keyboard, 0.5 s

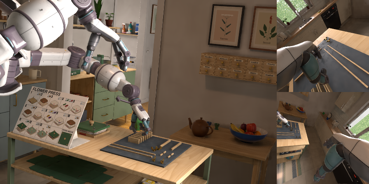R -111 154 1305, 1 100 -1, 94 -1 33, 119, tips 21 -14 152, 30 130 154, 6 130 155. L 55 603 1944, -1 100 0, -71 -1 70, 29, tips 24 -24 133, 25 -92 135, 9 -54 93. Base. Camera 687, 2 18 98, 100 -8 0

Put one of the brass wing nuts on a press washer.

L> d81 f21 s43 e1
